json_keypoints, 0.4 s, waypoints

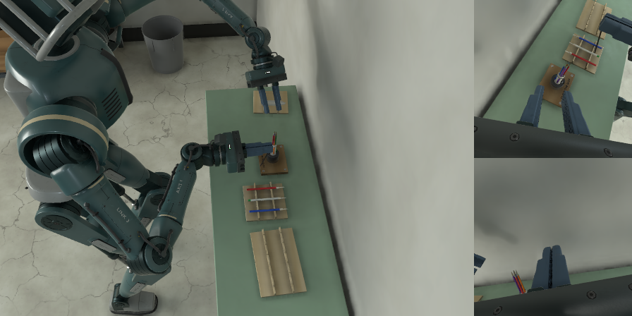R 515 -72 175, 100 7 0, 7 -100 0, 2. L 548 89 162, 17 -64 -75, -97 -26 0, 28. Base. Camera 374 -865 1154, 4 61 -79, 100 -8 0
{"right": {"points": [395.8, -80.9, 174.3, 514.7, -61.5, 174.5, 516.2, -83.0, 174.5]}, "left": {"points": [527.9, 166.0, 252.5, 525.2, 83.3, 162.4, 571.2, 95.5, 162.4]}, "base": [0.0, 0.0, 0.000]}

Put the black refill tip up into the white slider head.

{"right": {"points": [399.4, -4.1, 146.0, 514.3, 9.8, 179.1, 515.0, -10.2, 179.2]}, "left": {"points": [527.9, 166.1, 252.4, 525.3, 83.3, 162.4, 571.2, 95.6, 162.3]}, "base": [-0.1, 0.1, 0.000]}
